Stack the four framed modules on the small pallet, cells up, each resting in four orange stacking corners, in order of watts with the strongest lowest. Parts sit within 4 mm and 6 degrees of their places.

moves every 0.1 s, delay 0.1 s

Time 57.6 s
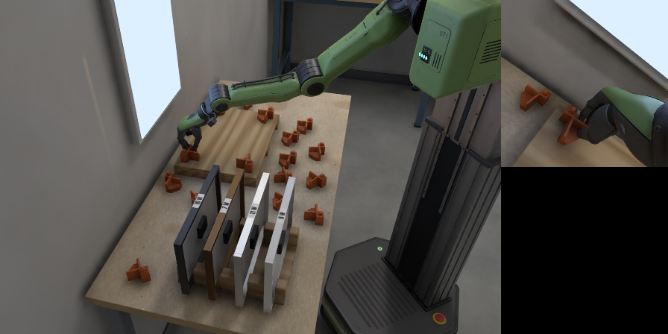C540 R454723550499600500403499524006t515537625i524558625m506558625r490544555e551663557

R501483500501500501500t500491500i500508500m500509500r500498504
R505482502503496505500m500506500r500499505
R511486506505492509500m500504500r500499505
R520491510508487514500r500499506
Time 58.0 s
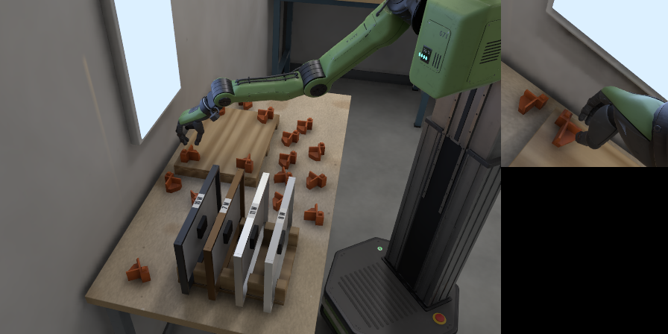C540 R456716551494600503402493520022t515528625i524566625m506566625r490542559e554665559

R529493513509483518500
R539492514510480519500r500499504
R545488513510479518500r500499502
R550483510508477516500
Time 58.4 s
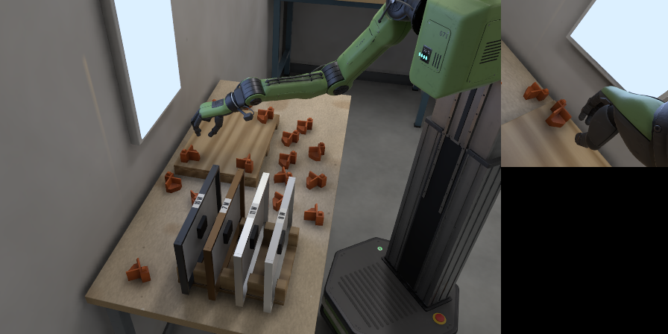C540 R469712557466593512406467492024t515527624i524566625m506566625r490541565e574675577

R552480506507475514500
R551479503506473510500
R547479501505472506500
R541481499504471501500
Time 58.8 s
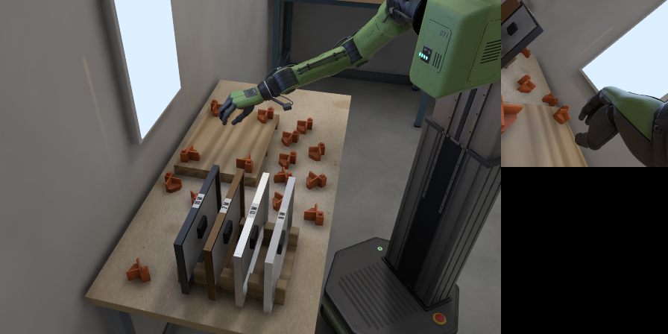C540 R489702559446584505424454454024t515527624i524566625m506566625r490540566e594665605

R534483498505470497500
R525485498506471495500
R517485497507471493500
R511485497508472492500
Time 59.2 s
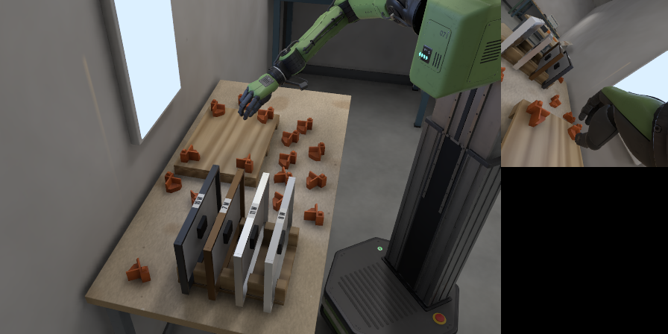C540 R503695557451586489450461423024t515527624i524566625m506566625r490540566e588634625

R507484497509473491500
R505483495510473491500
R504482493511473491500
R504482492511473491500
